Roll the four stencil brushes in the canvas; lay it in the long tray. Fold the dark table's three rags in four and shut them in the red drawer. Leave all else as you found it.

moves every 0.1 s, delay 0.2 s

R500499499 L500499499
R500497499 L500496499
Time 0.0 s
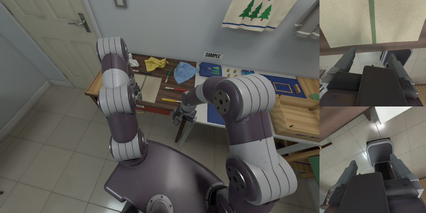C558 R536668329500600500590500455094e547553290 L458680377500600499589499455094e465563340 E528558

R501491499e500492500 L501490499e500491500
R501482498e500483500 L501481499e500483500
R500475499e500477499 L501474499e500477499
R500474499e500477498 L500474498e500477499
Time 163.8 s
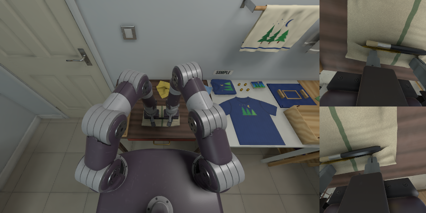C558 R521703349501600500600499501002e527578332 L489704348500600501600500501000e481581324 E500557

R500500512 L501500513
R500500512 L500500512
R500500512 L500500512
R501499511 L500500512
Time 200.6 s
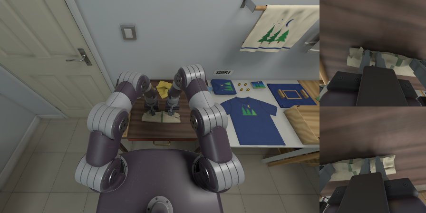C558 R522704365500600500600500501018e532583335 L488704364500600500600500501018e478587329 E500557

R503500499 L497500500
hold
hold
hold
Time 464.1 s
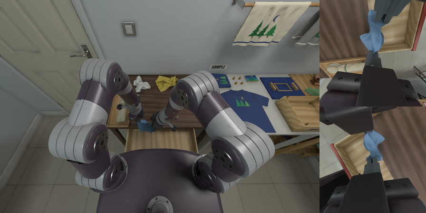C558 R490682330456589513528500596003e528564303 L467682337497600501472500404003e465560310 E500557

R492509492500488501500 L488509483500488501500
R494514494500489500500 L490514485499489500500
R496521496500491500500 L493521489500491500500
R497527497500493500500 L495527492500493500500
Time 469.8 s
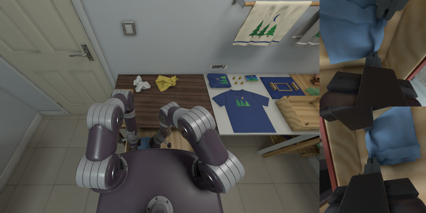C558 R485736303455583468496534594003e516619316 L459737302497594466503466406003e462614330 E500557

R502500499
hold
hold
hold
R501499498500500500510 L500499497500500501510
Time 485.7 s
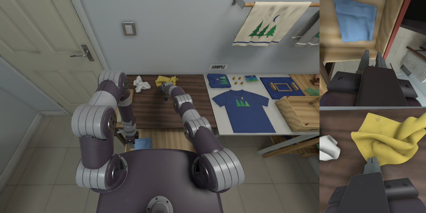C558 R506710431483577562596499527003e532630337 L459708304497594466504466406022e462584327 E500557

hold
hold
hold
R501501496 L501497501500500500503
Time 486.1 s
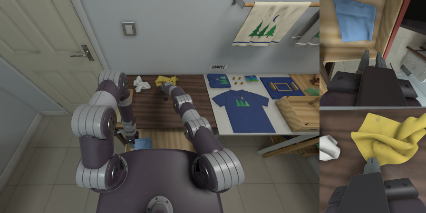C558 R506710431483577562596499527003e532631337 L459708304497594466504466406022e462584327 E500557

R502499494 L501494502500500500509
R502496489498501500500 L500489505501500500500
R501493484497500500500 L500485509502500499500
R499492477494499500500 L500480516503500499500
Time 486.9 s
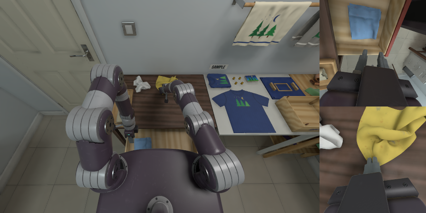C558 R507708420484582555596500528003e531613340 L459699313498596471503471404031e460575324 E500557

R502498462489494496500 L502480534507502497500
R505499462489491497500 L503484536509502496500
R508500463489489497500 L505488538510503496500
R511500463490488496500 L506491538510504496500
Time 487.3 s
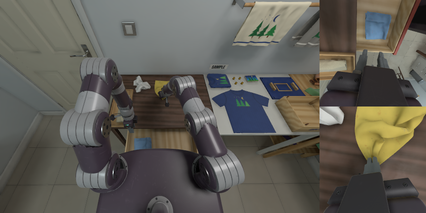C558 R507707404486590541594499535003e529601339 L459690327502598481501481402031e459566320 E500557

R513500463491487496500 L506492536509504496500
R515501465492486497500 L505493533508503496500
R517500467494486498500 L505494528506503496500
R520500469496486498500 L505496522503503496500
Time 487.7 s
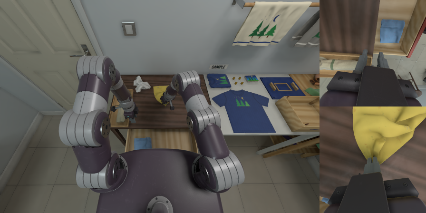C558 R511707391485595528587499549003e531594338 L461687341506600493496493400031e458564319 E500557

R523499470498485499500 L505498518502502497500
R524499471499484500500 L504499515501502498500
R524499471499484500500 L504498514500502498500
R524500471499485500500 L504498514500503497500
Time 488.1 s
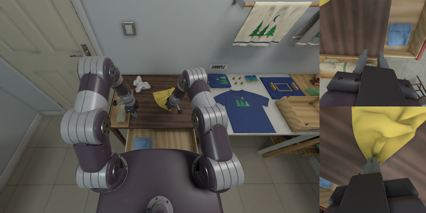C558 R521707378483597519574500568003e536589337 L463685352511599498491499400031e457566321 E500557

R524500472500485500500e520495493 L504499513500503497500
R523500473500486499500 L504499512500502498500
R521500475499487499500 L503499512500502498500
R516500480499489500500 L502499509
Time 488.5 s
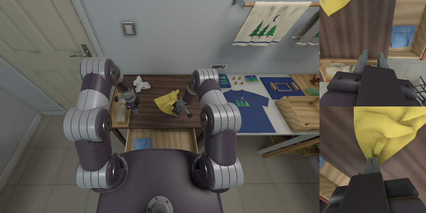C558 R531707367479597514557500582003e545586334 L464685358515599497487499401031e456568323 E500557

R511500486500492500500 L502499506501501498500
R506500492
L500499500
hold
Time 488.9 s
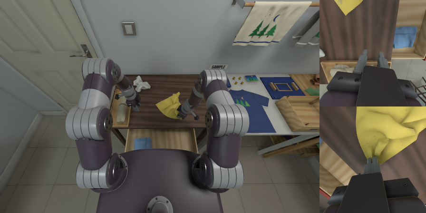C558 R537707360478597511545500589003e551585331 L465685362517598497485500401031e456570325 E500557

hold
hold
L505502502500503500500
L511505505500506500500
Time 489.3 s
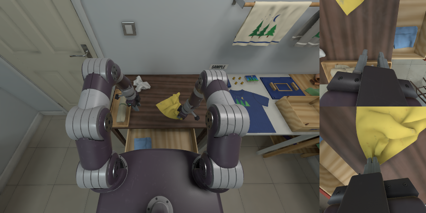C558 R538708360478597511545500589003e551585331 L465685362517598497485500401031e456570325 E500557

L518509509500510500500
L523512513500513500500
L528514515500516500500
L530515516501517500500
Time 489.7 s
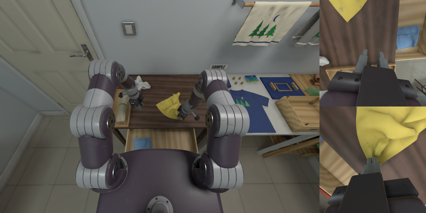C558 R538708360478597511545500589003e551585331 L470688366517598495475500403031e459573327 E500557

L530515516501517500500
L530515517501517500500
L530515517501517500500
L530515516501517500500
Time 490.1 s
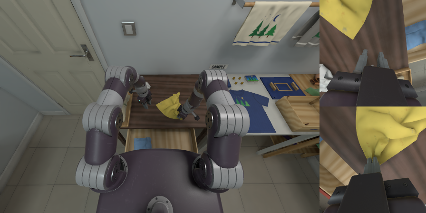C558 R538708360478597511545500589003e551585331 L480694372515598492455499411031e466584332 E500557

L529515516500517499500
L526514514500515499500
L520511511501512499500
L514507507501508500500
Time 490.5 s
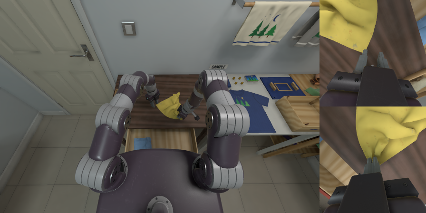C558 R537708360478597511545500589003e551585331 L494701380512598487432499427031e474598336 E500557

L507503504501504500500
hold
L499499499501500499500
hold
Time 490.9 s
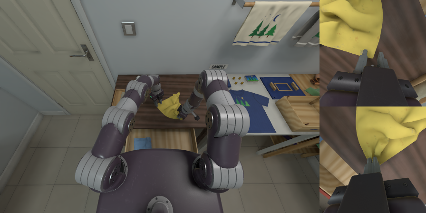C558 R537708360478597511545500589003e551585331 L499704384511598486425499434031e478608336 E500557

hold
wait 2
L500498499
hold
L499498499
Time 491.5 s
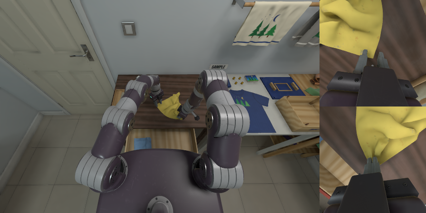C558 R538708360478597511545500589003e551585331 L499704383511598487425500434031e478607336 E500557

hold
hold
hold
R500499499500500500497 L500502499
L501504500500501500500
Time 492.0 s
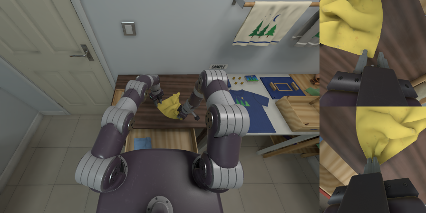C558 R538708360478597511545500589003e551585331 L499704384511598487425500434031e478607336 E500557

L503508500500502500500e503510503
L503511500500502500500e503511503
L503512499500502500500
L502509499501502500500
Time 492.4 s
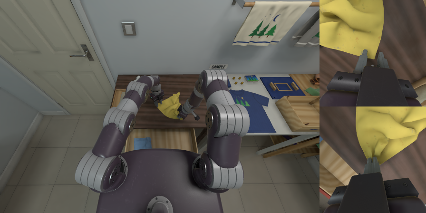C558 R538707360478597511545500589002e551585331 L499705384511598486424500435031e478609337 E500557

L501504498
R499499498
hold
hold
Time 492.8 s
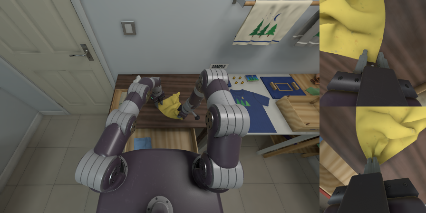C558 R538706360478597511545500589002e551584331 L500709384511599487423500437031e479611337 E500557

hold
L499500499
L499502499
L499502499
L500502499
L500502499
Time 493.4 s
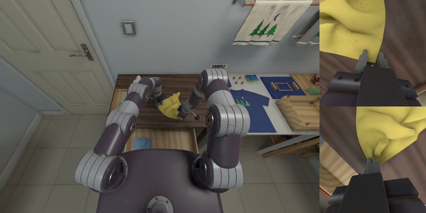C558 R537706359478597511545500589002e551584331 L500709384511599487423500437031e479612337 E500557

L500502499
L499502499
L499503498500500500493
L499503498
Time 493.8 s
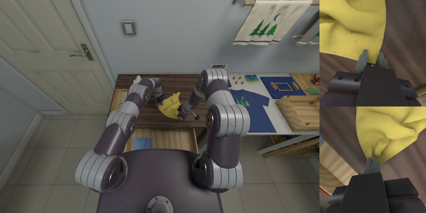C558 R537706360478597511545500589002e551584331 L500710384511599487423500437031e479613337 E500557

hold
hold
L500503498500500500497
hold
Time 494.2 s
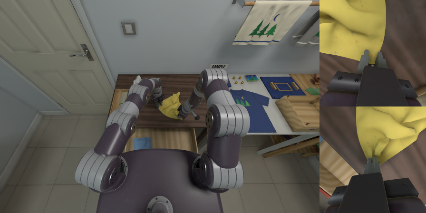C558 R537706360478597511545500589002e551584331 L500711385510599487423500437024e479614337 E500557

L499502498500500499494
hold
L499502498499500500496
hold
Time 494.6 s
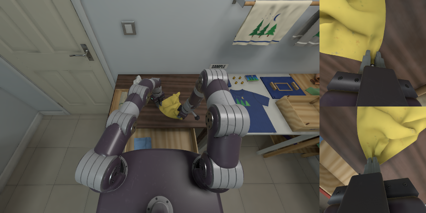C558 R537706360478597511545500589002e551584331 L500711385511599487423500437016e479614337 E500557

L500502498500500500497
hold
L499502497500500500495
hold
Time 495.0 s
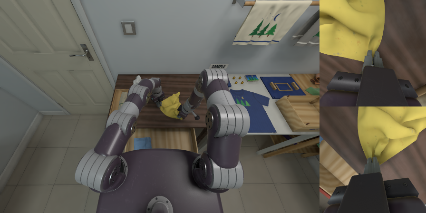C558 R537706360478597511545500589002e551584331 L500711385511599487423500437008e479614337 E500557

hold
hold
L499503497
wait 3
R500498500 L499500497499499500500
R500496501 L498497495499498500500
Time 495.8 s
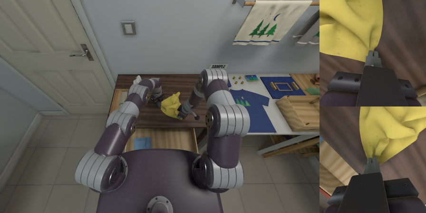C558 R537706360478597511545500589002e551584331 L500711385511599487423500437002e479614337 E500557

R500494501500499499500 L497491494499496500500
R499491500500498499500 L496485493500493499500
R498487500500497500500 L494480492499490499500
R497484499500496501500 L491478490498487499500
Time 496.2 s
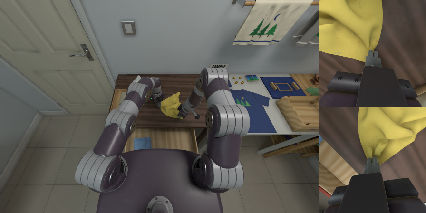C558 R538705360478597511545500589002e551583331 L500709383511598487425500434002e479611337 E500557

R496481498500495500500 L489477488498485498500
R495479497500495500500 L488476487498484497500
R495478496500494500500 L487476487498483498500
R495478496500494501500 L487475487498483498500
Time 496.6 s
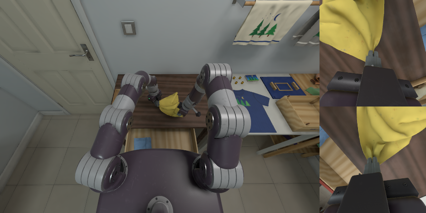C558 R536698360478597509539500592002e550577330 L496700379517598488440501420002e476597337 E500557

R495478496500494501500 L487475487498483498500
R495477495500494501500 L487474486498484498500
R494474494501493500500 L487472484499485498500
R493471493502492500500 L486469481500486498500
